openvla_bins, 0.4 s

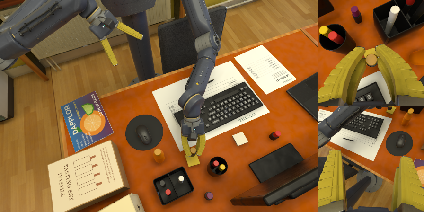R -119 -212 761, 60 57 57, -69 72 1, 110. L 151 204 859, 10 93 35, -100 9 3, 21. Camera 1754, -7 -45 -89

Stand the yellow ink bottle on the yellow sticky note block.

128 128 128 128 128 128 255 129 139 132 128 128 128 32
